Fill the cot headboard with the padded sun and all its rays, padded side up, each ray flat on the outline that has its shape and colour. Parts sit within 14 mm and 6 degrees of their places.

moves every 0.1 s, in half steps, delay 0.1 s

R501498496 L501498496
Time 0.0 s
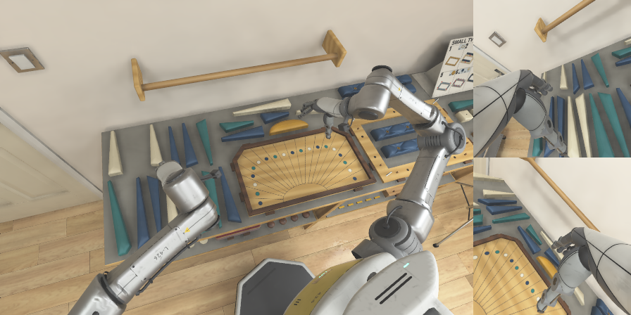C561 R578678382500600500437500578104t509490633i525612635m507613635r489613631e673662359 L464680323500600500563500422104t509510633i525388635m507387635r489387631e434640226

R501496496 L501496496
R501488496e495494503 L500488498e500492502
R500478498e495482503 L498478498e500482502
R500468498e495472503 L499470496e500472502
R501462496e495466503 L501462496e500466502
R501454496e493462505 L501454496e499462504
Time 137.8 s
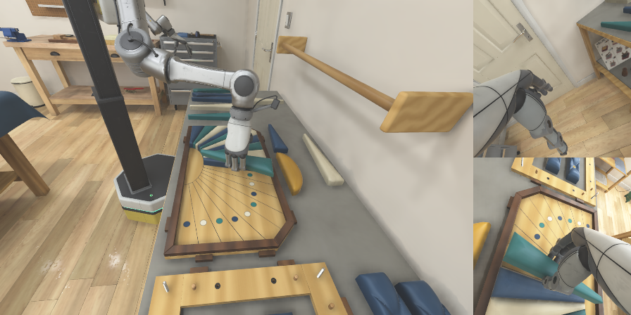C538 R507601373512591539473541413033t515526634i525575635m507574635r489573631e426534412 L395583675500600500402500482104t509510633i525388635m506387635r489387631e299482673

Rt499518496
Rt499518496
Rt499518495
Rt499518495
R498496502t499518495
Rt499518495
Rt499518495
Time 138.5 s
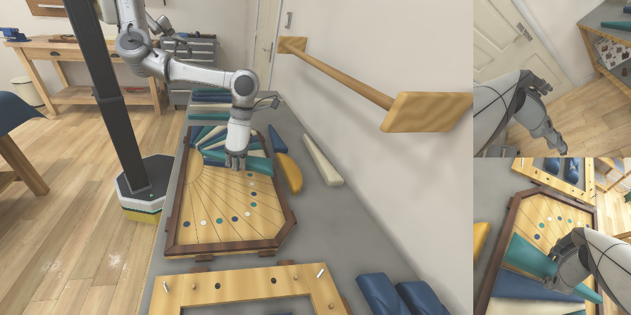C538 R507600374512592538473540413033t515526634i525575635m507574635r489573631e426534412 L395583675500600500402500482104t509510633i525388635m506387635r489387631e299482673

Rt499518496
Rt499518496
R496506500502496498500t499518496
R496522500502490496500t499518495
R496532498500490494500t499518495
R498536500t499517495i500492498
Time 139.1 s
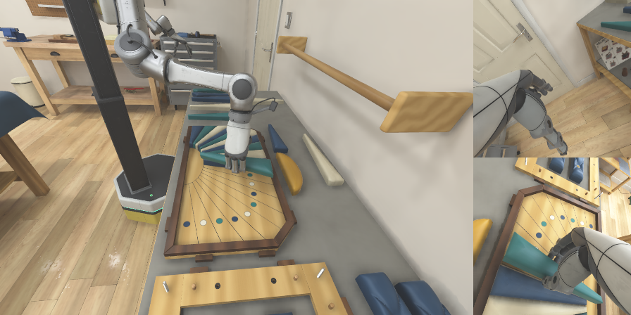C538 R507604374512591539477541412033t515526634i525575635m507574635r489573631e425535412 L395583675500600500402500482104t509510633i525388635m506387635r489387631e299482673

R500534500t499517495
R502528502t499518496
R500520502t499509498i499496499m500497499r500498500
R500512502t500500501i499500500m499500500r500499500
R500504500t500499500i500501500m500501500r500501500
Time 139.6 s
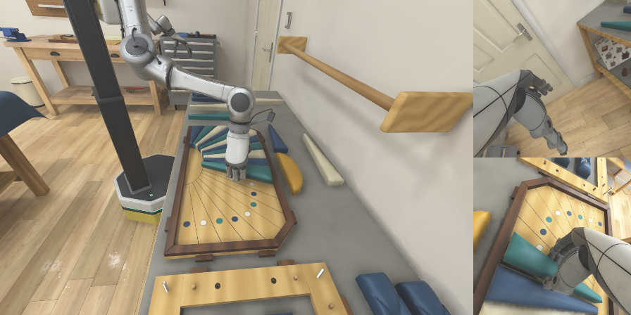C538 R508612374513591539479541411033t514525634i525575635m507574635r489573631e427538415 L395583675500600500402500482104t509510633i525388635m506387635r489387631e299482673

Ri500501500m500501500
R498496498t500500499i500501500m501502500r500502500
R498496498502502500500i500502500m500502500r500502500
R500494498506508500500t499496500i500505500m500505500r500505500
R502494500508514502500t499495500i500505500m500506500r500508500
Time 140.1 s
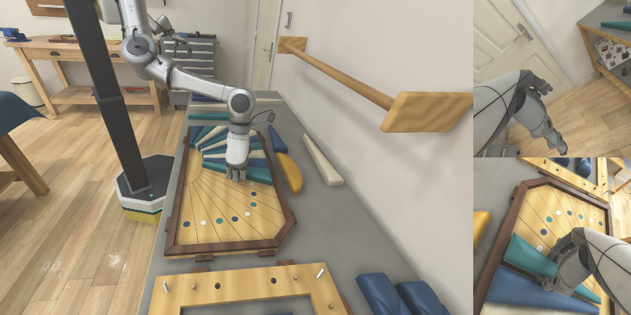C538 R508612374513591540478542412038t514524634i525578635m507577635r489576631e427538415 L394583675500600500402500482104t509510633i525388635m506387635r489387631e299482673

R504492500506514502500t499496500
R504492502506510502500m500502500
R506494506504506502500
R506494510502504500500
R504496510
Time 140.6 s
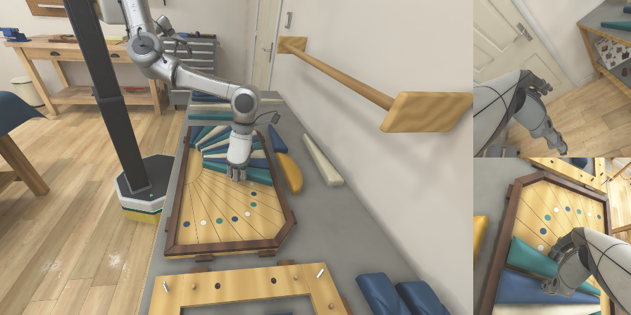C538 R510610375516589543469546417047t513519634i525582635m507582635r489583631e432537416 L395583675500600500402500482104t509510633i525388635m506387635r489387631e299482673

R504498508
hold
hold
R500498500
hold
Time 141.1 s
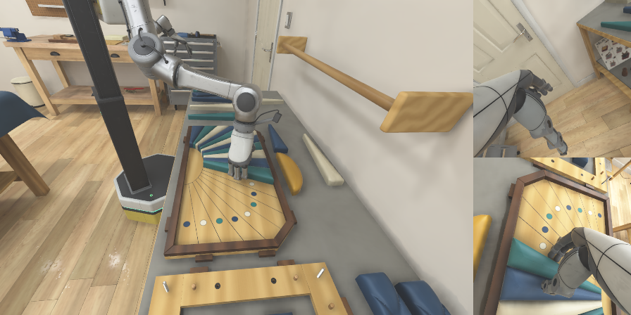C538 R511610376516589543469546417047t513519634i525582635m507582635r489583631e432537416 L395583675500600500402500482104t509510633i525388635m506387635r489387631e299482673

hold
R498486500
R498474498
R496462496
R494458496
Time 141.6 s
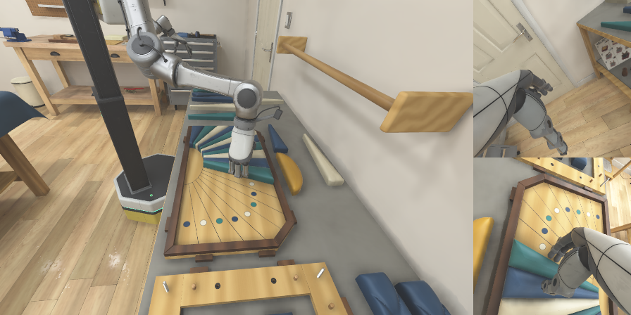C538 R511607376517589543469546417047t513519634i525582635m507582635r489583631e432537416 L395583675500600500402500482104t509510633i525388635m506387635r489387631e299482673

R496460496
R498470498
R498484498
hold
hold
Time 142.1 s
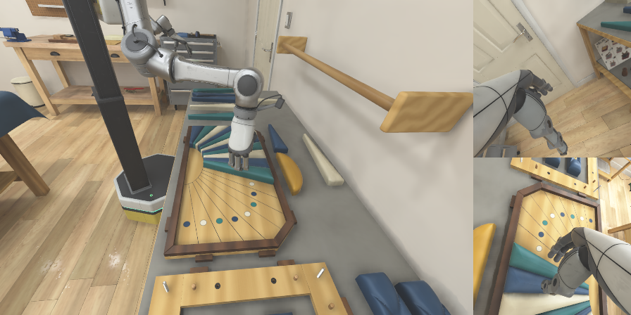C538 R511599375517589543469546417047t513519634i525582635m507582635r489583631e430535413 L394583675500600500402500482104t509510633i525388635m506387635r489387631e299482673

R498498500
hold
B500493500
B500480501
B501467501
B501456501
